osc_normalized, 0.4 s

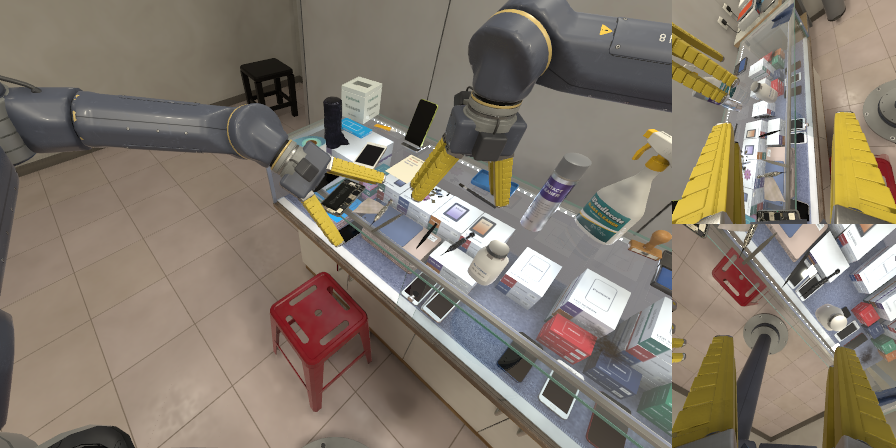R 507 -146 1142, 0 0 -100, 4 -100 0, 110. L 489 17 1101, -13 -83 -55, -72 46 -52, 110. Camera 99 11 1485, 68 9 -73, 14 -99 0

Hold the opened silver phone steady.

[0.000, 0.000, 0.000, 0.000, 0.000, 0.000, -1.00, 0.394, -0.171, -0.039, -0.245, 0.361, 0.585, -1.00]
